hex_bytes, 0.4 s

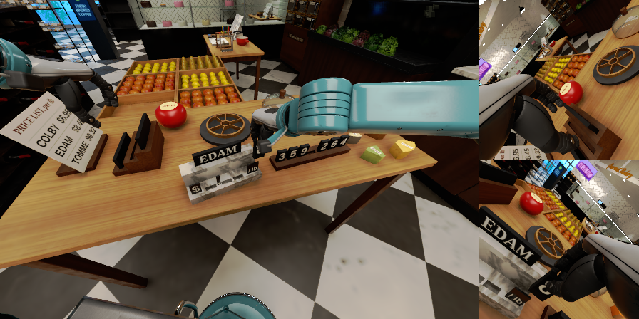R 54 290 336, -7 98 19, -37 -20 91, 8, tips 15 35 124, 21 57 125, 4 58 125. L -314 193 333, -2 98 20, -8 20 -98, 54, tips 15 -12 124, 21 -81 126, 4 -82 125. Base. Camera 447, 0 73 68, 100 0 0

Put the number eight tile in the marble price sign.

D457DA80287181578CFFF8008008008008008008008008008008008008008008006F2800800800800800800800800800800800800
